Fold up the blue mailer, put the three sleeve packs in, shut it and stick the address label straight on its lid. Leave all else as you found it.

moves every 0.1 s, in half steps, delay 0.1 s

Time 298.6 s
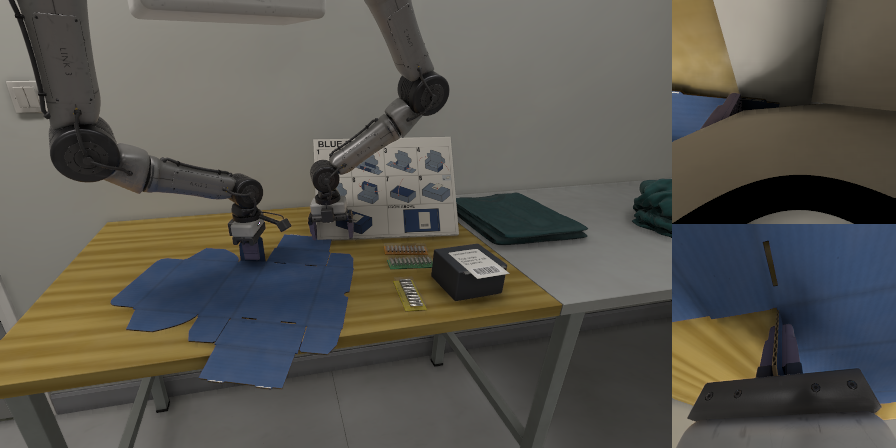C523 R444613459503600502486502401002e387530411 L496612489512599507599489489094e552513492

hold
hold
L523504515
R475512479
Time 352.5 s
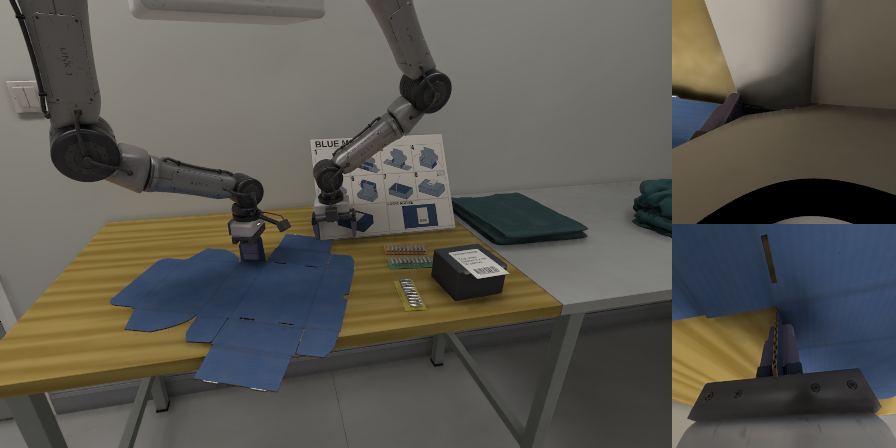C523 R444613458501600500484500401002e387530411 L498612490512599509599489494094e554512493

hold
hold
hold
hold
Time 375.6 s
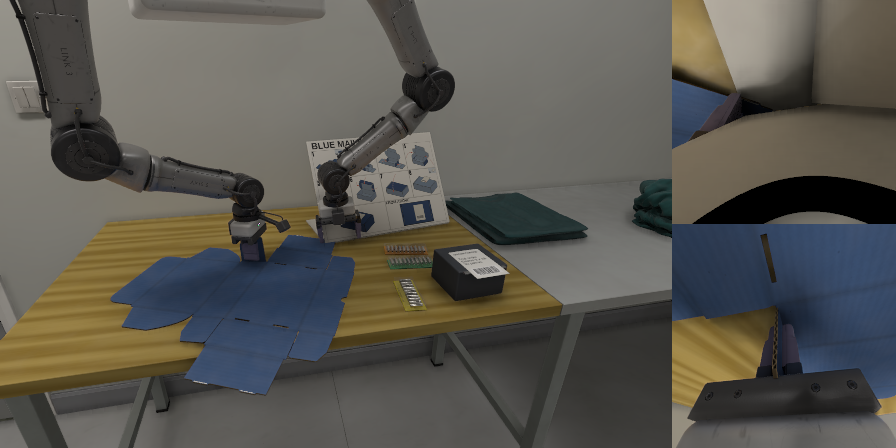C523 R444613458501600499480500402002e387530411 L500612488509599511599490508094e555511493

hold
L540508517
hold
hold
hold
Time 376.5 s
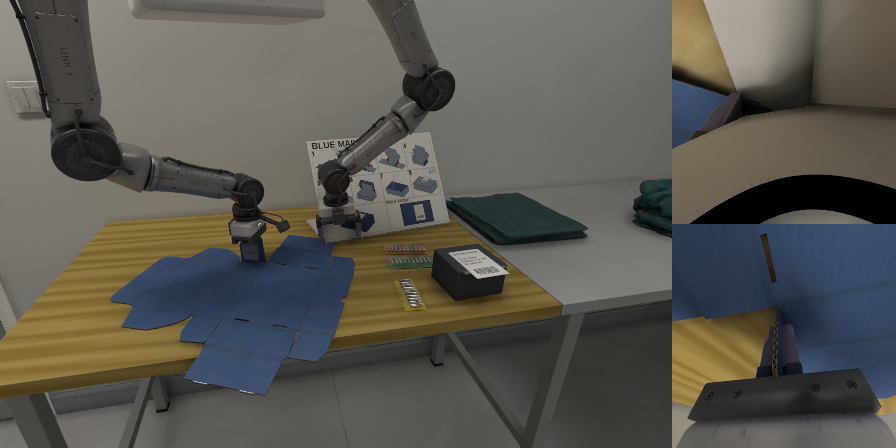C523 R444613458501600499479500402002e387530411 L501612487509599511599490508094e556511493

hold
hold
L538508518501500504500
hold
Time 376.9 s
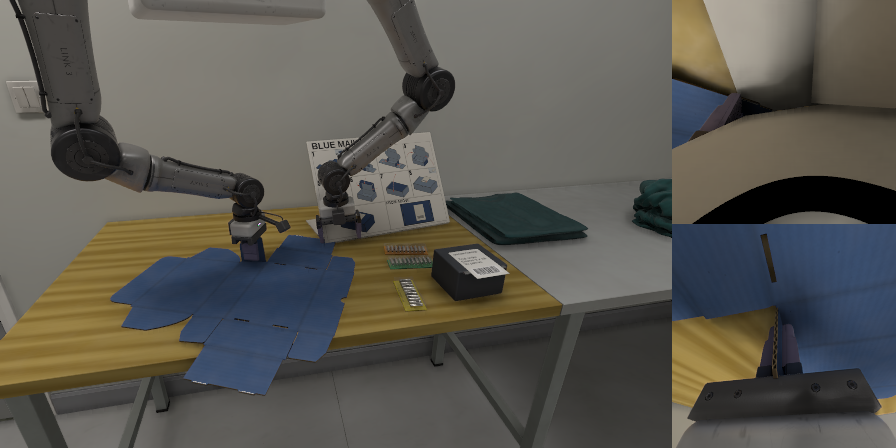C523 R444613458501600499479500402002e387530411 L501612487509599512599490509094e555511493

L539508520
hold
hold
hold
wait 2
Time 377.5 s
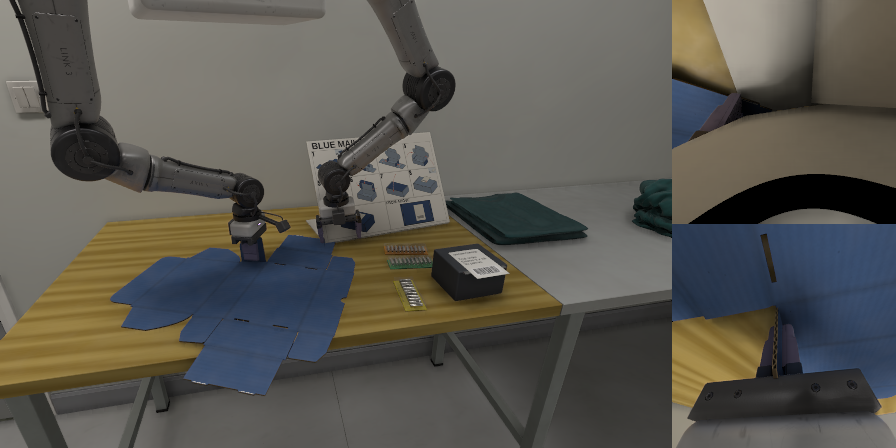C523 R444613458501600499479500402002e387530411 L501612487509599512599490509094e556511493

L539508520
hold
hold
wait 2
R449524472490506519500
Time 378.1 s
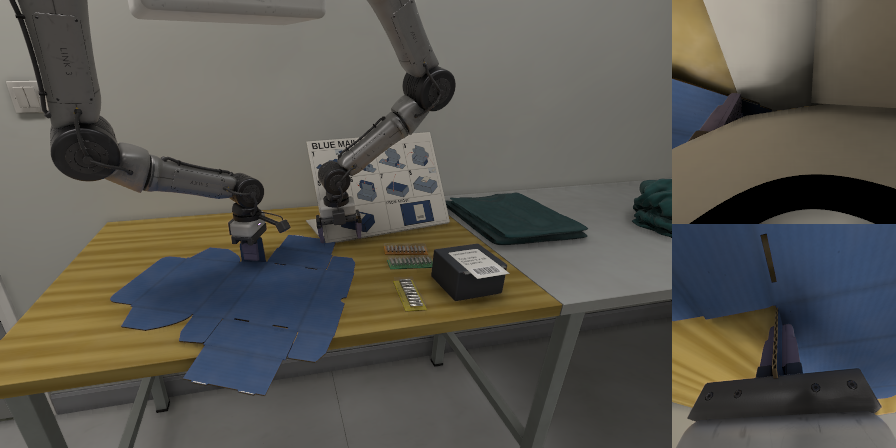C523 R444613458501600499479500402002e387530411 L501612487509599512599490509094e556511493

hold
L540508517
L540508517501498504500
hold
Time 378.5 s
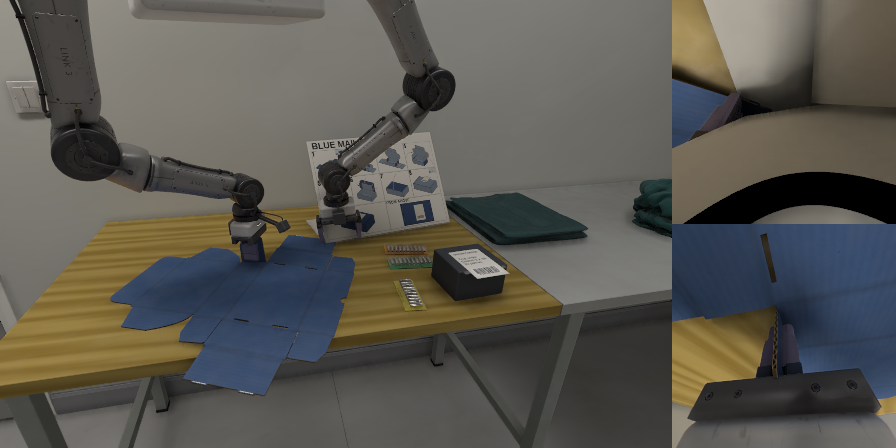C523 R444613458501600499479500402002e387530411 L501612487509599512599490509094e556511493

hold
hold
hold
hold
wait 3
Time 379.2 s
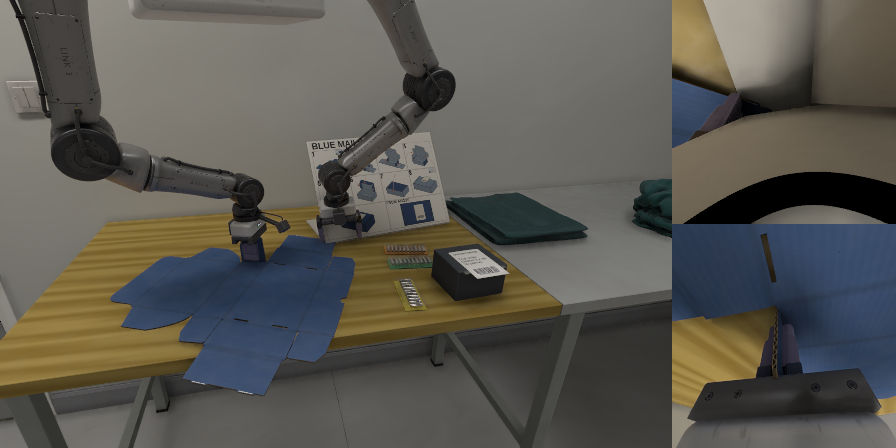C523 R444613458501600499479500402002e387530411 L501612487509599512599489509094e556511493

hold
hold
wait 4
R448522474 L539508520
hold
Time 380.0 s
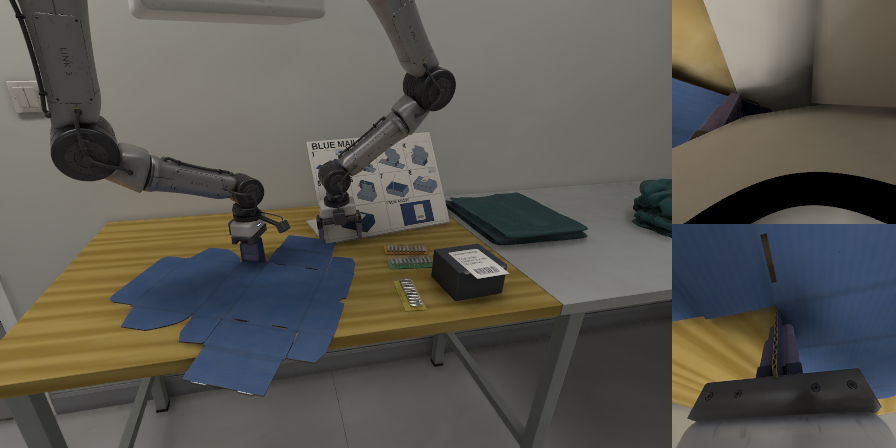C523 R444613458501600499479499402002e387530411 L501612487509599512599489510094e556511493

hold
hold
hold
hold
hold
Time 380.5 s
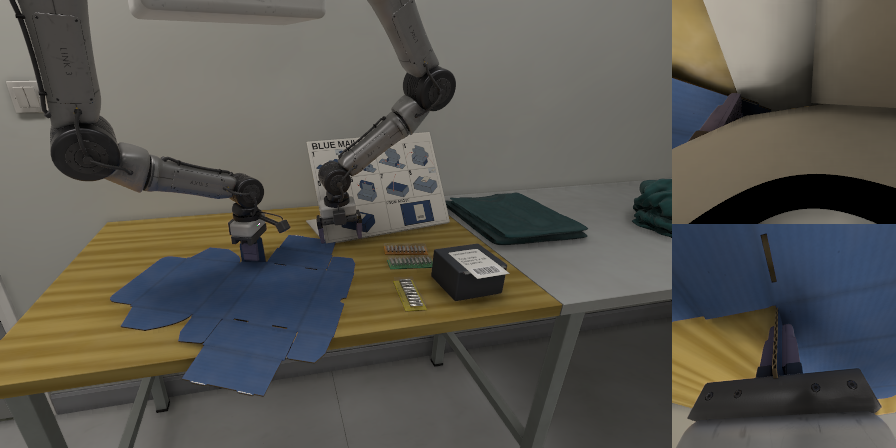C523 R444613458501600499479499402002e387530411 L501612487509599512599490510094e556511493

R447522472490506519500
hold
hold
hold
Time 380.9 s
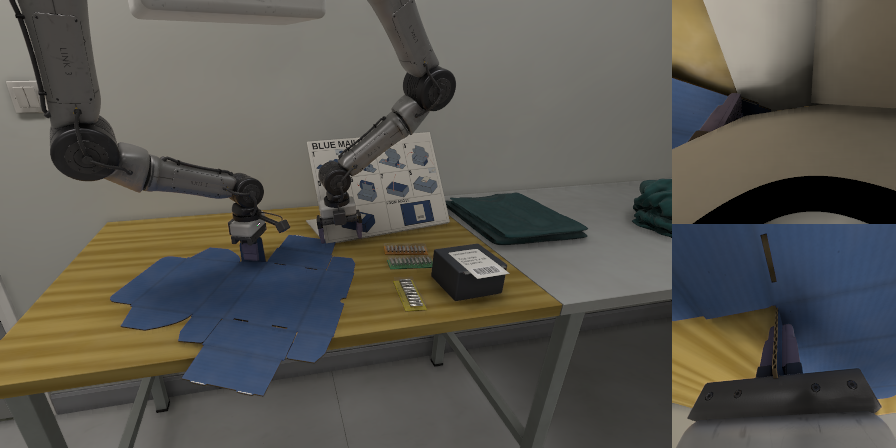C523 R444613458502600499479499402002e387530411 L501612487509599512599490510094e556511493

L539510520501498504500
hold
L539508520
hold
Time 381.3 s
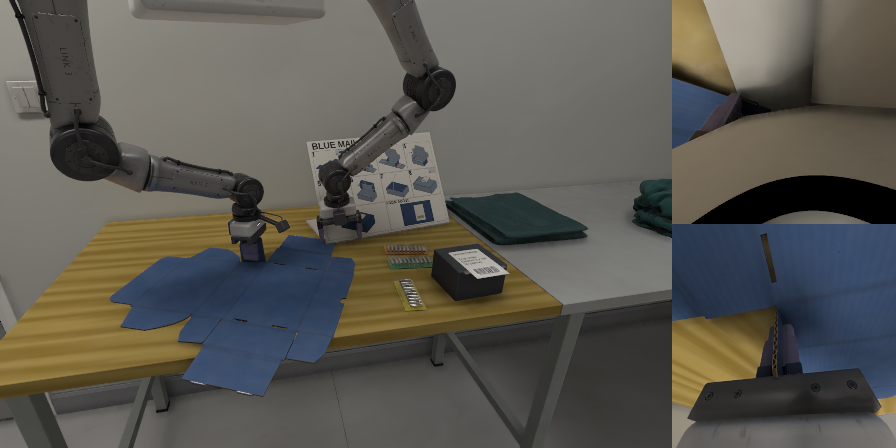C523 R444613458502600499479499402002e387530411 L501612487509599512599490510094e556511492

hold
hold
L541508519
hold
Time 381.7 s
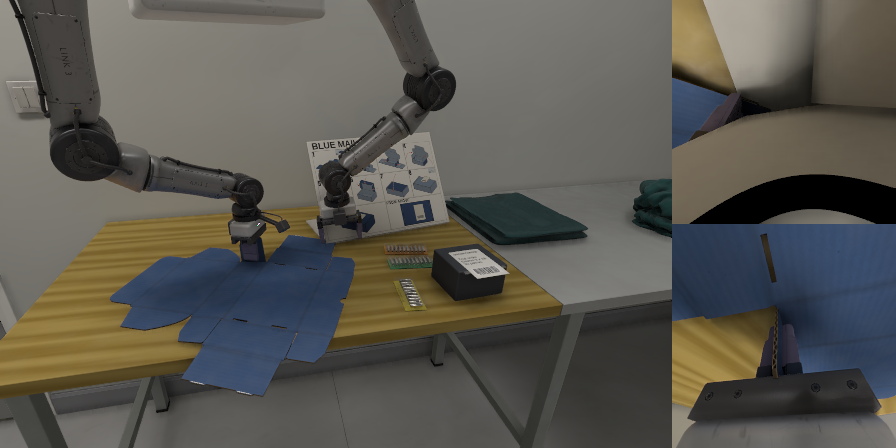C523 R444613458502600499479499402002e387530411 L501612487509599512599490510094e556511492

hold
hold
hold
hold
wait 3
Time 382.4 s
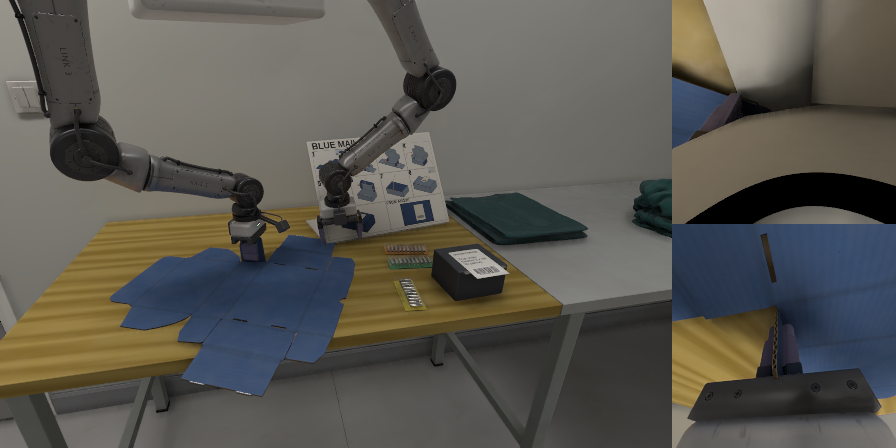C523 R444613458502600499478500402002e387530411 L501612487509599512599490511094e556511492

hold
R448522474490506520500
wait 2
R449522472490506519500 L538508518501498502500
hold
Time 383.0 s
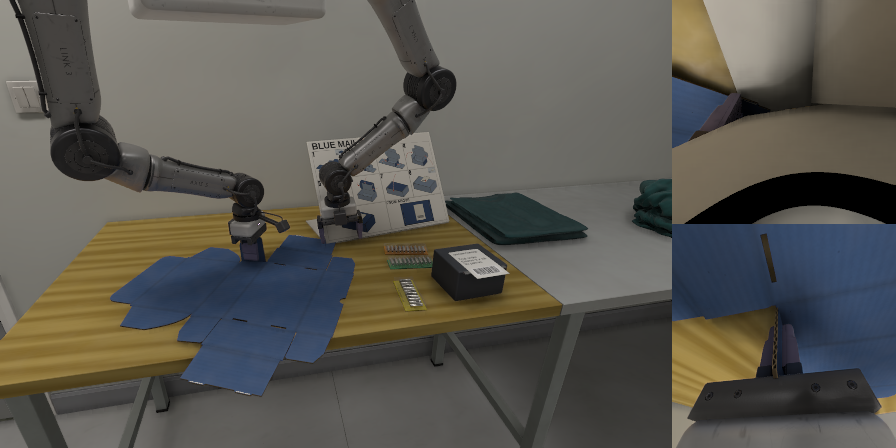C523 R444613458501600499478499402002e387530412 L501612487509599512599490511094e556511492

L538510518
hold
hold
L539508520
hold
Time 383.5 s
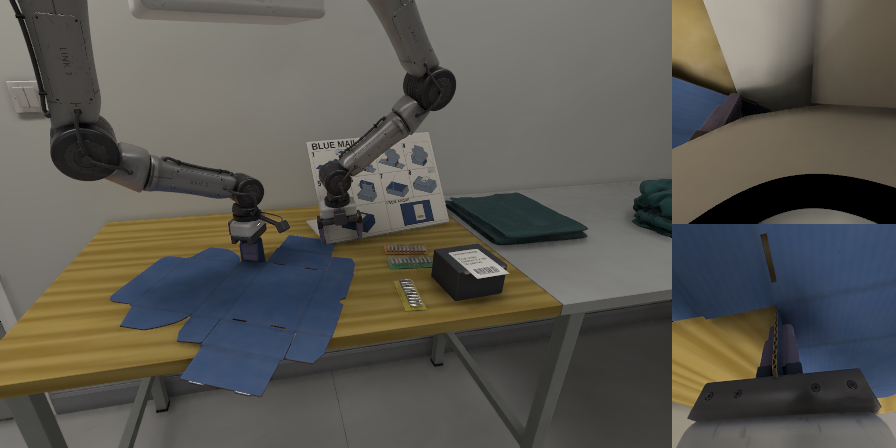C523 R444613458501600499478499402002e387530412 L501612487509599512599489511094e556511493

hold
L539508520
hold
hold
hold
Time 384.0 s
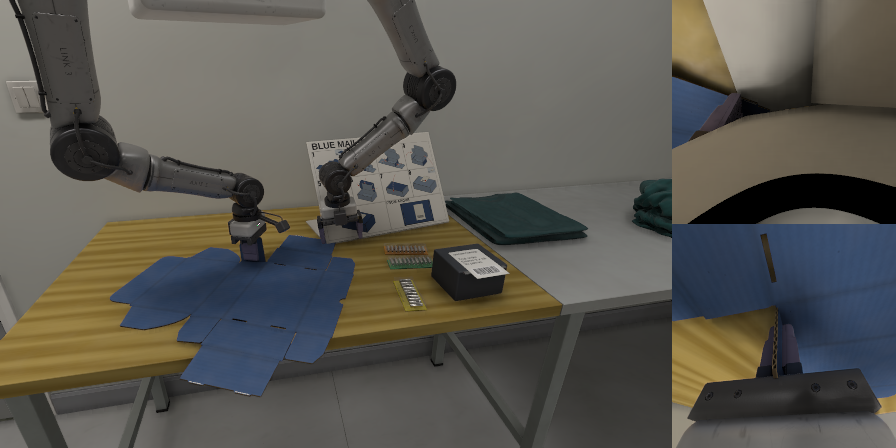C523 R444613458501600499478499402002e387530412 L502612487509599512599489511094e556511493

hold
L539508520501498504500
hold
hold
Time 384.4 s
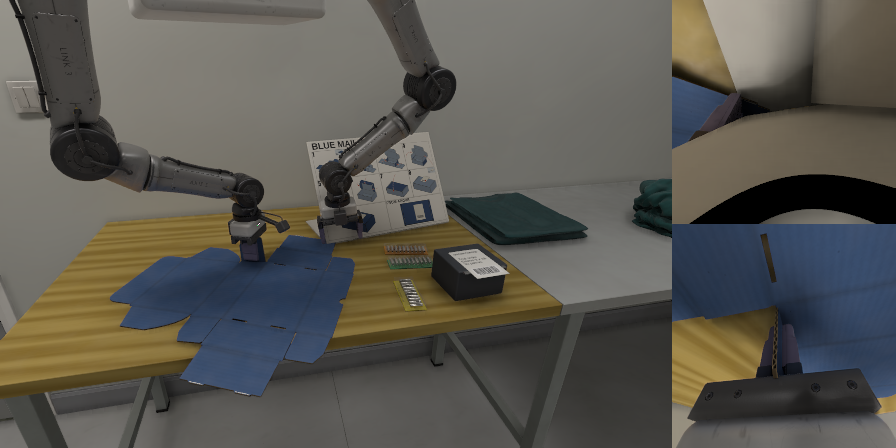C523 R444613458501600499478499402002e387530412 L502612487509599512599489512094e556511493

hold
hold
hold
L539508520
hold
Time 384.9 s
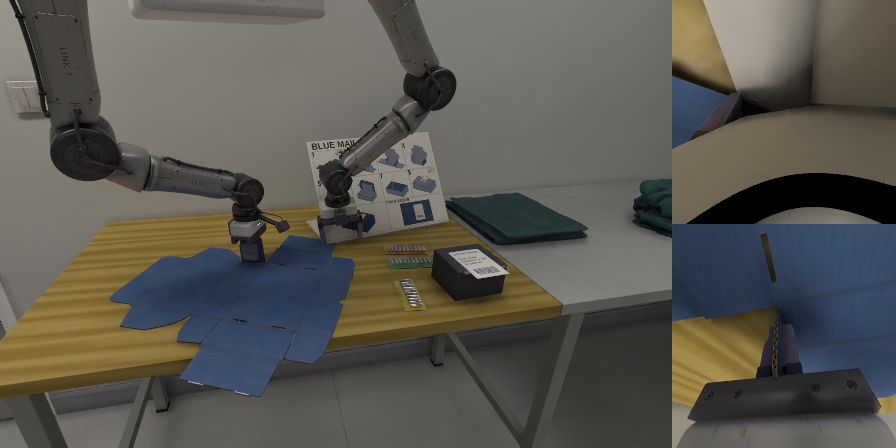C523 R444613458501600499478499402002e387530412 L502612487509599512599489512094e556511493

L541510519
hold
hold
hold
R448524474490506519500
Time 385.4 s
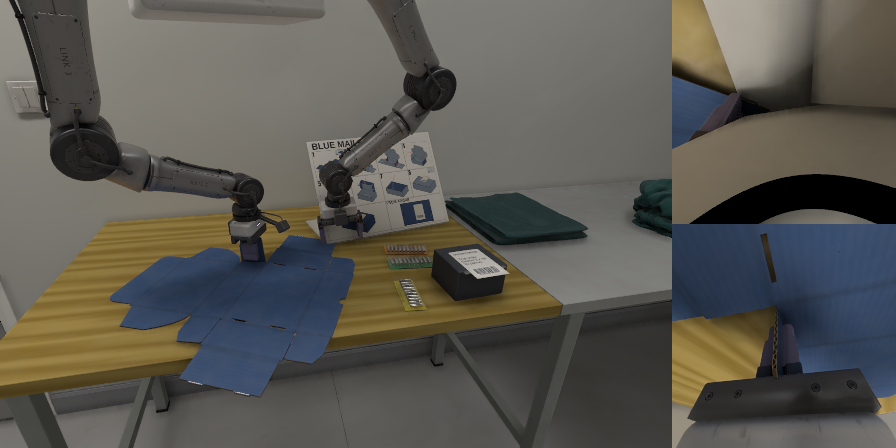C523 R444613458501600499478499402002e387530412 L502612486509599512599489512094e556511493

hold
hold
hold
hold
hold
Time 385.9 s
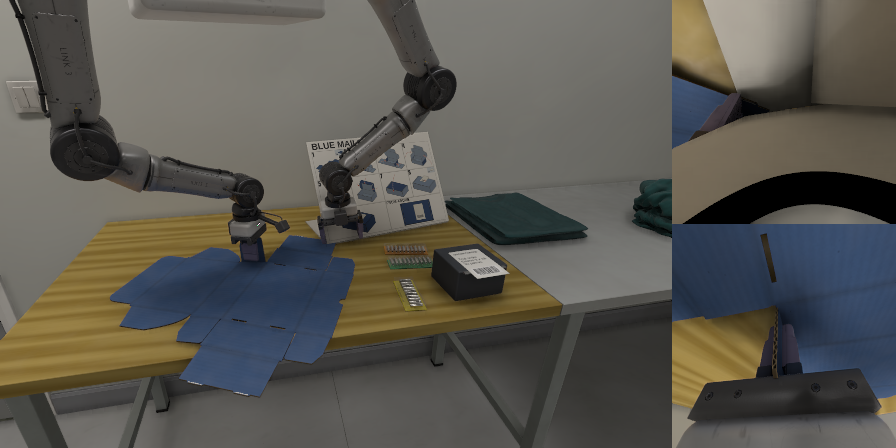C523 R444613458501600499478499403002e387530412 L502612486509599512599489512094e556511492

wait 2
L541508519
hold
L539508520499498504500
hold
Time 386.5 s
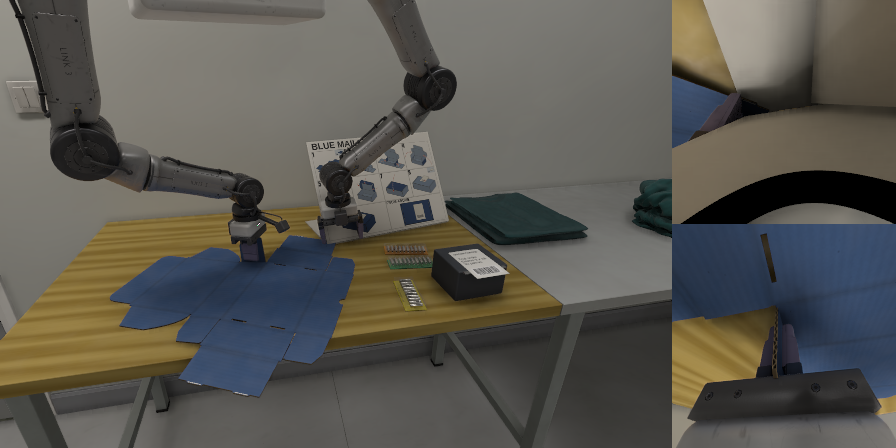C523 R444613458501600499477499403002e387530412 L502612486509599512599489512094e556511492

hold
hold
hold
L541508519
R449522476492506518500
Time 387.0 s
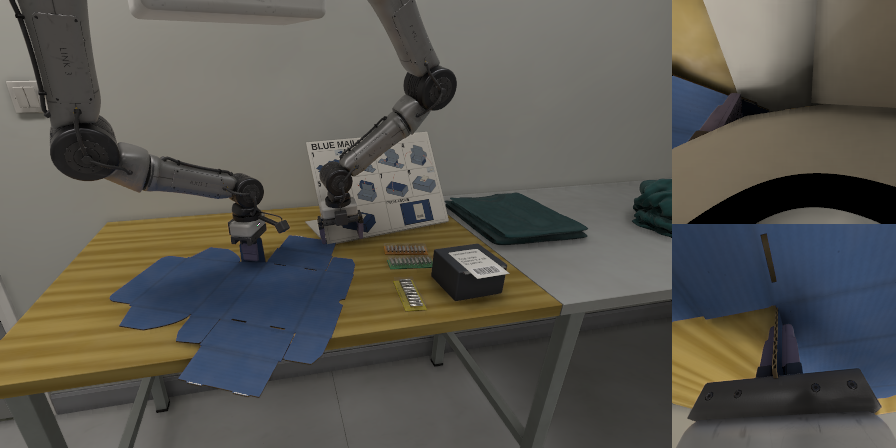C523 R444613458501600499477499403002e387530412 L502612486509599512599490512094e556511493

L541510519501498504500
hold
R448522474490506520500
hold
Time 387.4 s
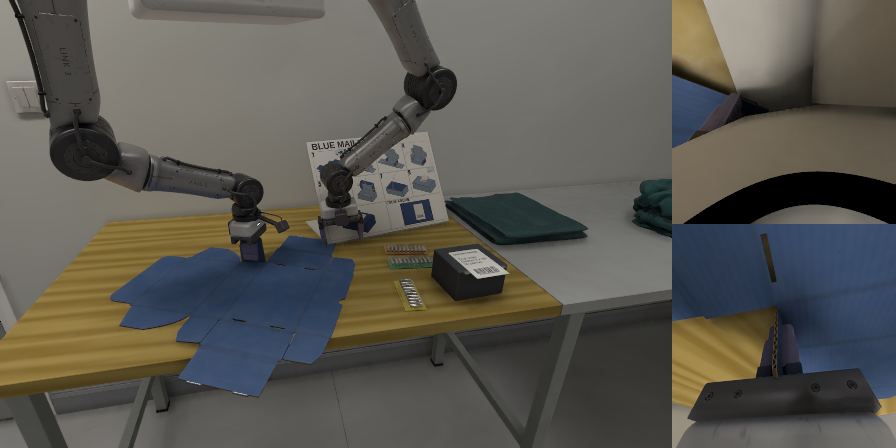C523 R444613458502600499477499403002e387530412 L502612486509599512599490512094e556511492

hold
L539508520
hold
hold
hold
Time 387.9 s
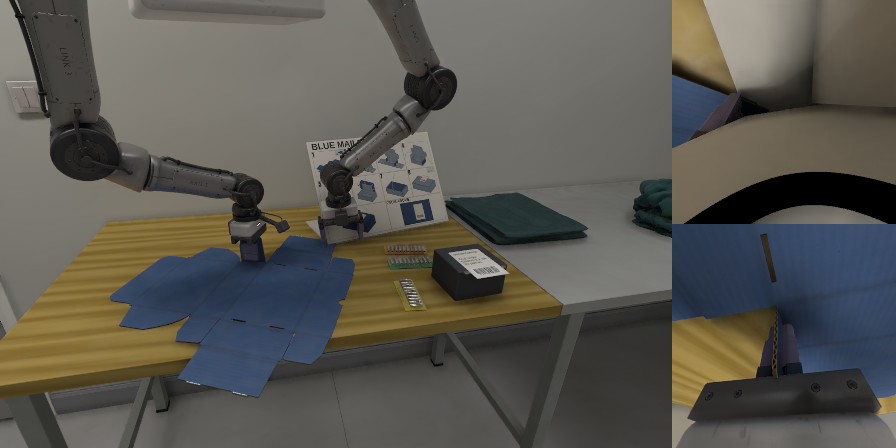C523 R444613458501600499477499403002e387530412 L502612486509599512599490513094e556511492

hold
hold
hold
hold
hold
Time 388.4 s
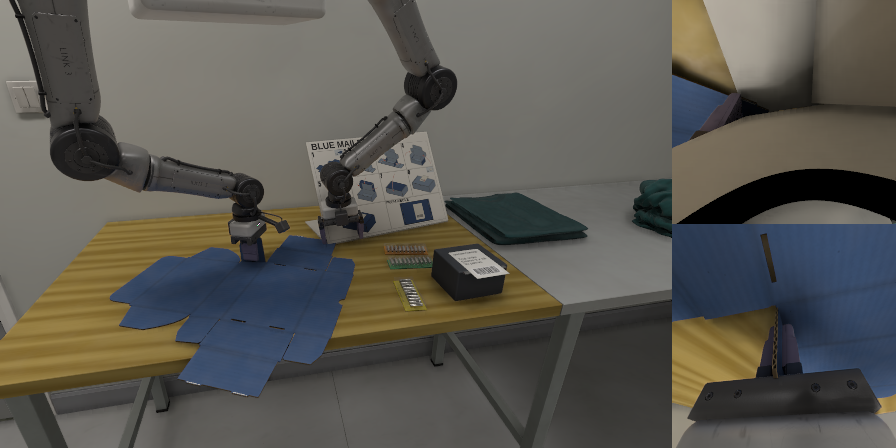C523 R444613458501600499477499403002e387530412 L502612486508599512599490513094e556511492

hold
L541508519
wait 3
L541510519501498502500
hold
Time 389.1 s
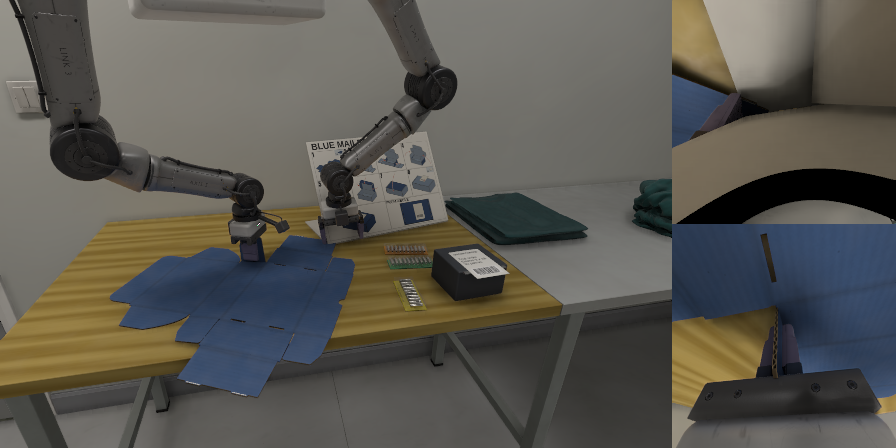C523 R444613458501600499477499403002e387530412 L502612486508599512599490513094e557510492

hold
R450520473490506519500
hold
hold
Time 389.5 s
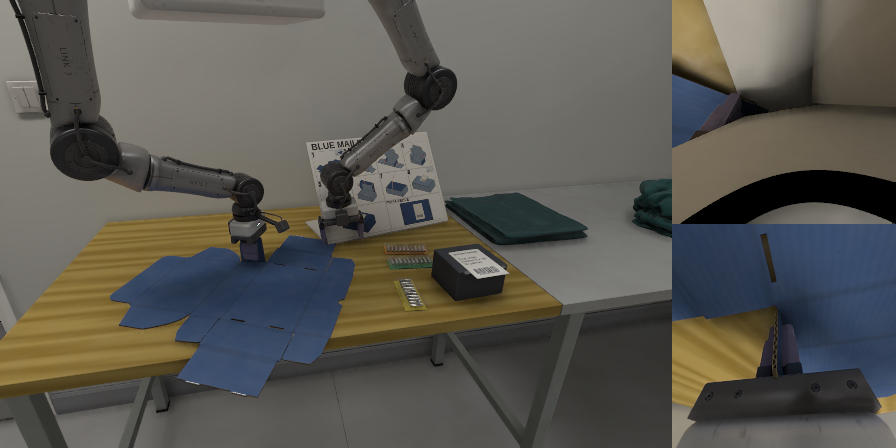C523 R444613458501600499477499403002e387530412 L502612486508599513599490514094e556511492

hold
hold
hold
hold
L540508517
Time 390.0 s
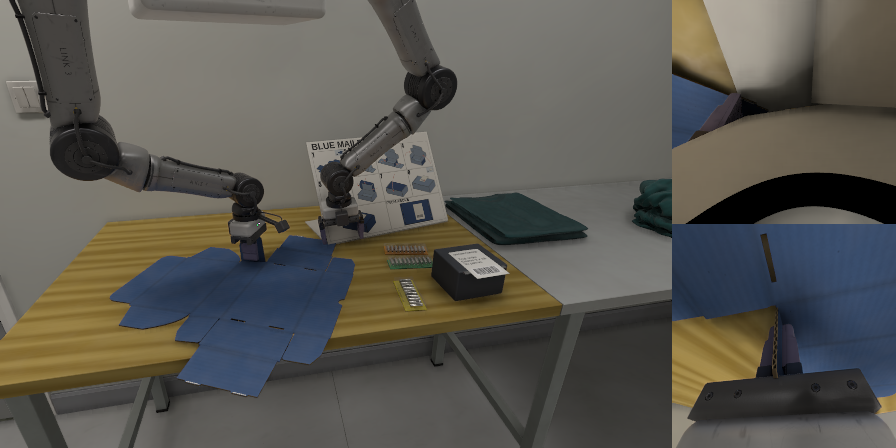C523 R444613458501600499477499403002e387530412 L502612486508599513599490514094e557510492

hold
L540510517501498504500
hold
R450522473492508518500 L540508517
hold
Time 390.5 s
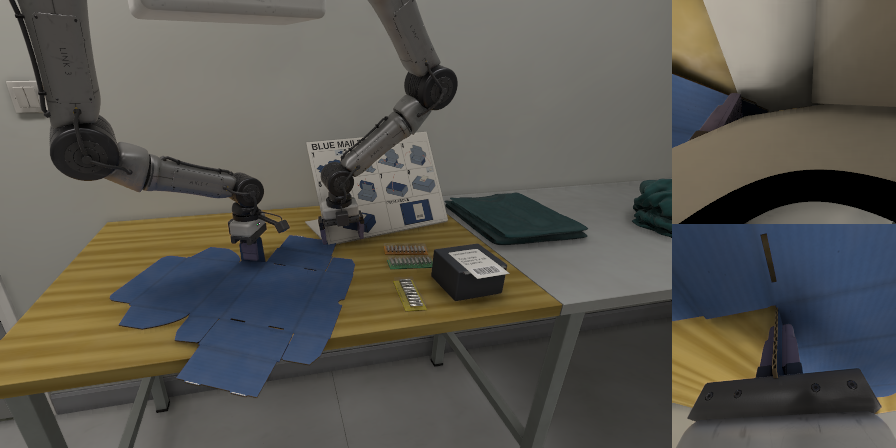C523 R444612458501600499477499403002e387530412 L502612486508599513599490514094e557510492

hold
hold
hold
hold
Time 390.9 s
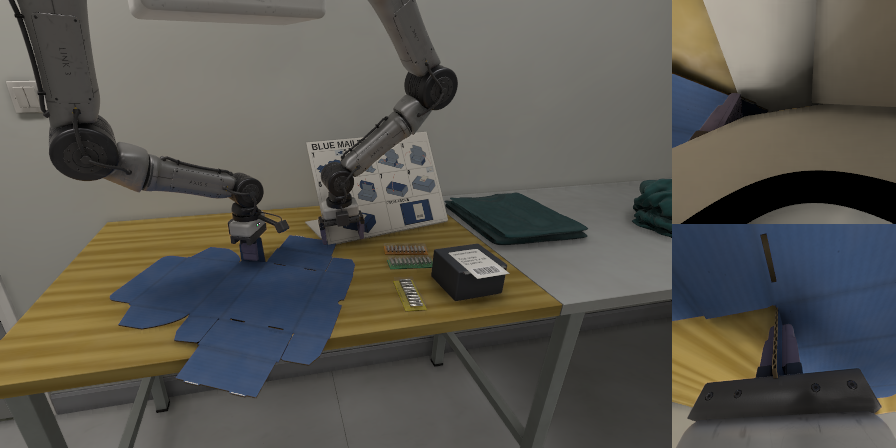C523 R444612458501600499476500403002e386530412 L502612486508599513599490514094e557510492

hold
hold
hold
hold
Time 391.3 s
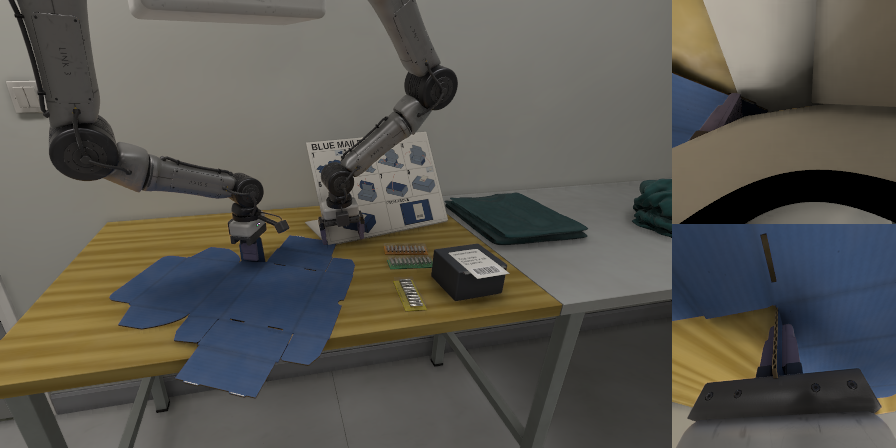C523 R444613458501600499476499403002e386530412 L502612486508599513599490514094e557510492

R451522475
hold
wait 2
L541508519
hold
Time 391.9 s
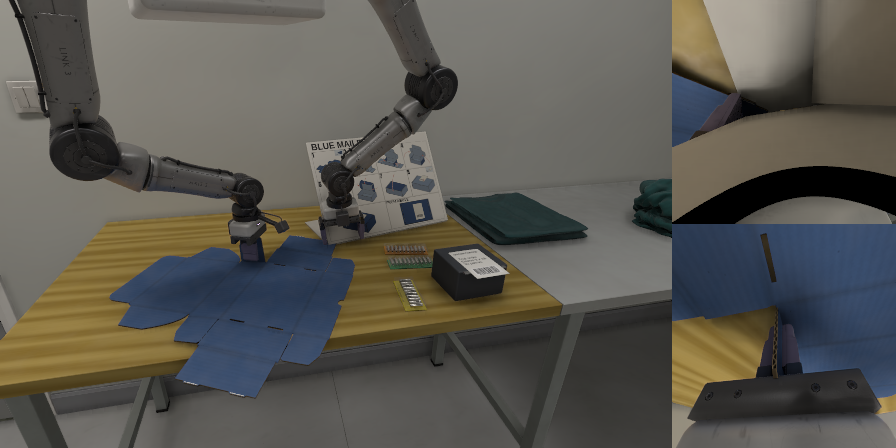C523 R444613457501600499476499403002e386530412 L502612486508599513598490514094e557510492

hold
L539508520501498502500
hold
hold
